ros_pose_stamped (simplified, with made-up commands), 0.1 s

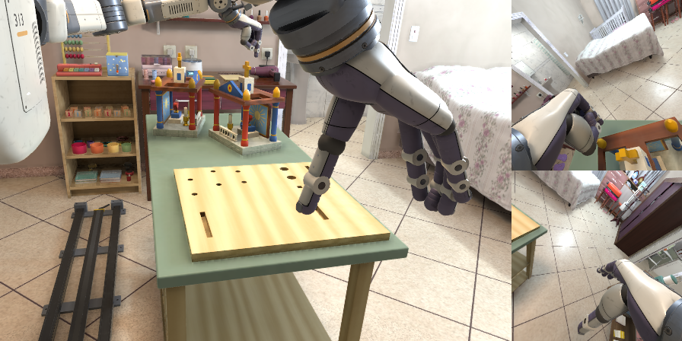R 484 -419 287, 0 0 -100, 100 0 0, 96, tips 15 -12 123, 21 106 124, 4 106 125, -13 107 122, -28 104 102. L 659 628 291, 23 6 -97, -84 -50 -23, 0, tips 21 -44 80, 17 -47 124, 6 -43 74, -10 -40 66, -22 -39 59. Base. Camera 294 -704 439, 26 89 -38, 96 -26 5
right_pose: {position: {x: 0.4837, y: -0.4190, z: 0.2869}, orientation: {x: -0.707, y: -0.707, z: -0.001, w: 0.001}}
right_gripper: {position: 0.0960}
right_thumb: {thumb_x: 0.0149, thumb_y: -0.0120, thumb_z: 0.1231}
right_index: {index_x: 0.0211, index_y: 0.1056, index_z: 0.1242}
right_middle: {middle_x: 0.0039, middle_y: 0.1063, middle_z: 0.1253}
right_ring: {ring_x: -0.0126, ring_y: 0.1067, ring_z: 0.1216}
right_little: {little_x: -0.0281, little_y: 0.1044, little_z: 0.1022}
left_pose: {position: {x: 0.6592, y: 0.6276, z: 0.2913}, orientation: {x: -0.862, y: 0.493, z: -0.085, w: 0.082}}
left_gripper: {position: 0.0000}
left_thumb: {thumb_x: 0.0214, thumb_y: -0.0444, thumb_z: 0.0801}
left_index: {index_x: 0.0173, index_y: -0.0470, index_z: 0.1243}
left_middle: {middle_x: 0.0061, middle_y: -0.0434, middle_z: 0.0741}
left_ring: {ring_x: -0.0099, ring_y: -0.0398, ring_z: 0.0659}
left_little: {little_x: -0.0224, little_y: -0.0387, little_z: 0.0594}
base: {forward: 0.0000, left: 0.0000, turn_left: 0.000}

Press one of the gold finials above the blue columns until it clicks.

right_pose: {position: {x: 0.4838, y: -0.4190, z: 0.2866}, orientation: {x: -0.707, y: -0.707, z: 0.000, w: 0.001}}
left_pose: {position: {x: 0.6412, y: 0.6748, z: 0.2747}, orientation: {x: -0.859, y: 0.486, z: -0.113, w: 0.116}}
left_thumb: {thumb_x: 0.0220, thumb_y: -0.0439, thumb_z: 0.0803}
left_index: {index_x: 0.0171, index_y: -0.0479, index_z: 0.1245}
left_middle: {middle_x: 0.0061, middle_y: -0.0434, middle_z: 0.0740}
left_ring: {ring_x: -0.0099, ring_y: -0.0398, ring_z: 0.0658}
left_little: {little_x: -0.0224, little_y: -0.0387, little_z: 0.0593}
base: {forward: 0.0000, left: 0.0001, turn_left: 0.000}
